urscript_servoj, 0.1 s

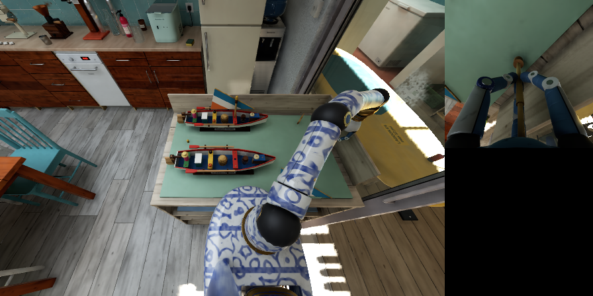R joints 28 63 -44 54 40 75 17, 488 -446 966, 1 0 -100, 16 -99 0, 5, tips 0 -11 146, 10 6 146, -8 5 146. Torso joints 583. Base. Head 0 57. Camera 10 151 1595, 55 0 -84, 0 -100 0
servoj([0.4921, 1.1029, -0.7685, 0.9414, 0.7032, 1.3129, 0.2915])
rq_move(246)
set_thumb([0.000, -0.011, 0.146])
set_index([0.010, 0.006, 0.146])
set_middle([-0.008, 0.005, 0.146])
set_torso([0.583])
set_base([0.000, 0.000, 0.0000])
set_head([-0.0025, 0.9931])

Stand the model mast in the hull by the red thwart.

rq_move(255)
set_thumb([0.000, -0.003, 0.142])
set_index([0.000, 0.000, 0.140])
set_middle([0.002, -0.001, 0.140])
set_base([0.000, 0.000, 0.0001])
